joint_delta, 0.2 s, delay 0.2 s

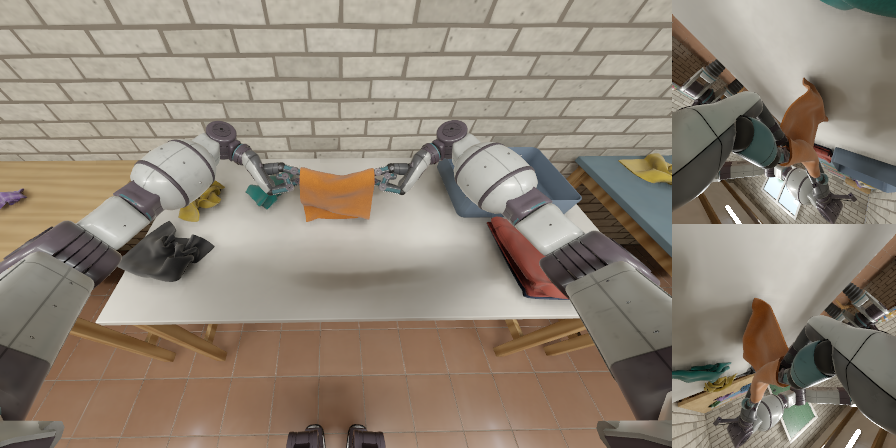R joints 67 36 -47 70 120 -94 146, 738 -112 986, 9 100 -1, -74 6 -67, 0, tips 21 50 154, 25 68 156, 9 56 81. L joints 71 38 -55 69 126 -91 142, 737 109 986, 8 -100 0, 74 6 67, 0, tips 17 -46 154, 25 -65 155, 9 -55 81. Torso joints 517. Base. Head 0 52. Camera 164 0 1483, 62 0 -79, 0 -100 0

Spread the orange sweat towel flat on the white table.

R493496476489488498555500t501511497i502490497m500500500 L499500463493494507560500t505490497i502508498m500500500 B500500500 E500500
